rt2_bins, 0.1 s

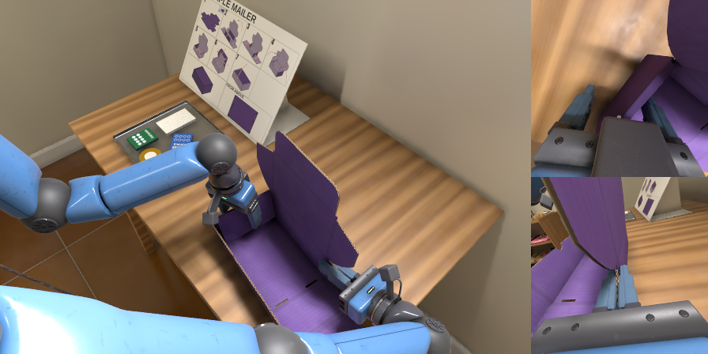R 532 -190 56, -1 98 -22, 100 1 -1, 6. L 479 32 39, 16 -3 -99, 32 -94 8, 76. Base. Camera 203 -388 774, 41 49 -77, 76 -64 0

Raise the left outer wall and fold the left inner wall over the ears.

0 128 128 128 128 128 128 255 131 125 125 131 130 101 115 128 128 128
